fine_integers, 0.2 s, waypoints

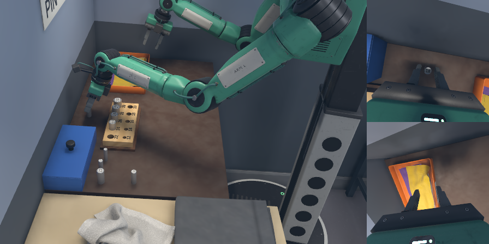R 634 -303 125, 31 6 -95, -93 -18 -31, 45. L 760 118 49, 37 6 -93, 18 -98 1, 35. Base. Camera 272 1252 899, 9 -80 -60, -98 -18 8
63387,-30255,12466,-22170,18388,-2937,4498,76044,11767,4851,-30466,-2839,-5869,3518,0,0,0

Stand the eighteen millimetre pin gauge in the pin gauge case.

63382,-30254,12465,-22168,18388,-2932,4498,76036,11768,4504,-30472,-2836,-5879,3518,-14,7,-4
